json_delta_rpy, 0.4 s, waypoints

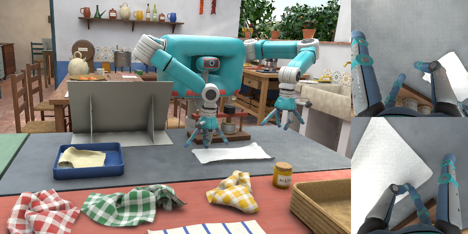R 458 -145 29, 0 0 -100, -100 8 0, 0, tips 0 -5 123, 85 0 118, 0 5 124, -88 0 115. L 495 184 102, 0 1 -100, 100 -8 0, 28, tips 0 21 123, 96 0 108, 0 -21 123, -96 0 108. Base. Camera 1489 -644 452, -91 32 -26, 32 95 4

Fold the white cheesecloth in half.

{"right": {"position": {"x": 0.0, "y": -0.2, "z": -4.8}, "thumb": {"thumb_x": 0.0, "thumb_y": 3.3, "thumb_z": -1.8}, "index": {"index_x": 5.0, "index_y": 0.0, "index_z": -4.0}, "middle": {"middle_x": 0.0, "middle_y": -4.2, "middle_z": -3.4}, "ring": {"ring_x": 1.1, "ring_y": 0.0, "ring_z": -0.1}}, "left": {"position": {"x": -0.8, "y": 7.8, "z": 3.4}, "thumb": {"thumb_x": 0.0, "thumb_y": 0.6, "thumb_z": -0.3}, "index": {"index_x": -0.4, "index_y": 0.0, "index_z": 0.4}, "middle": {"middle_x": 0.0, "middle_y": -0.4, "middle_z": -0.6}, "ring": {"ring_x": 0.9, "ring_y": 0.0, "ring_z": 0.5}}}
